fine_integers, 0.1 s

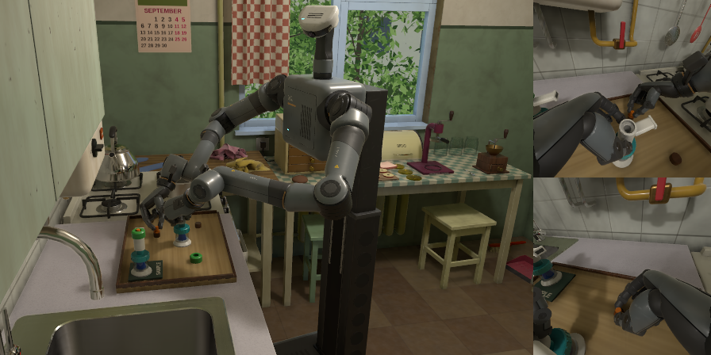R 602 -75 50, -5 63 -78, 96 -19 -21, 0, tips 15 37 123, 24 57 124, 6 45 63, -14 42 56. L 543 18 110, -28 -57 -77, -95 30 12, 11, tips 15 -27 123, 25 -63 124, 6 -45 63, -14 -43 57. Camera 864 1374 726, -39 -86 -33, -91 41 2
60158,-7470,4994,-20100,-15344,-4869,0,1549,3656,12270,2444,5745,12435,560,4508,6326,-1353,4247,5604,54329,1786,10983,15120,-19836,3995,1071,1485,-2668,12296,2495,-6279,12426,560,-4498,6342,-1357,-4306,5676

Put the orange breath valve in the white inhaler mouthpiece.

60467,-7507,4828,-20100,-15321,-4833,0,1875,4969,11837,2349,4512,11874,560,4515,6323,-1343,4251,5595,54282,1871,10164,15221,-19790,3756,0,2217,-6507,10617,2206,-2705,10466,560,-4500,6332,-1349,-4315,5678
